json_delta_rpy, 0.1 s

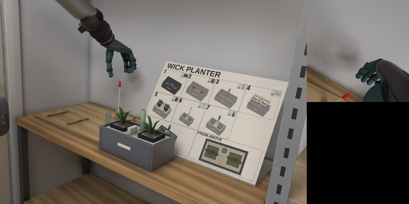R 723 -31 202, 11 -8 -99, 93 -34 13, 64, tips 15 7 124, 21 86 125, 4 86 125, -12 87 122, -28 89 109. Base. Camera -313 -588 410, 90 35 -26, 38 -92 7

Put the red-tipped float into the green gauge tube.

{"arm": {"position": {"x": 0.4, "y": 0.3, "z": -11.3}, "rotation": {"roll": -0.4, "pitch": 0.0, "yaw": 0.0}, "grip": 0.47, "thumb": {"thumb_x": 0.0, "thumb_y": 6.0, "thumb_z": 0.0}, "index": {"index_x": 0.0, "index_y": -6.1, "index_z": 0.0}, "middle": {"middle_x": 0.0, "middle_y": -6.1, "middle_z": 0.0}, "ring": {"ring_x": -0.5, "ring_y": -6.1, "ring_z": 0.0}, "little": {"little_x": 0.0, "little_y": -6.4, "little_z": 0.0}}}
